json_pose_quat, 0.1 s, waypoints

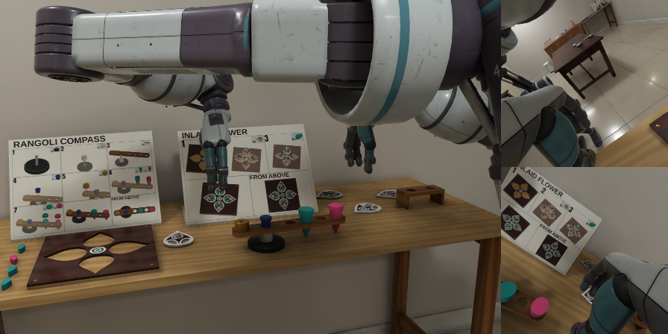R 582 -57 205, -1 -1 -100, 100 0 -1, 60, tips 21 18 153, 34 98 154, 9 98 154. L 522 354 208, -1 -1 -100, 100 0 -1, 40, tips 21 -28 153, 33 -88 154, 9 -88 154. Base. Camera -558 493 514, 95 -20 -25, -21 -98 -2
{"right": {"position": [0.582, -0.057, 0.205], "rotation": [0.000, 0.708, 0.707, -0.007], "gripper": 0.060, "thumb": [0.021, 0.018, 0.153], "index": [0.034, 0.098, 0.154], "middle": [0.009, 0.098, 0.154]}, "left": {"position": [0.522, 0.354, 0.208], "rotation": [0.001, 0.708, 0.706, -0.006], "gripper": 0.040, "thumb": [0.021, -0.028, 0.153], "index": [0.033, -0.088, 0.154], "middle": [0.009, -0.088, 0.154]}, "base": [0.000, 0.000, 0.000]}

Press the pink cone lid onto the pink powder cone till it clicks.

{"done": true}
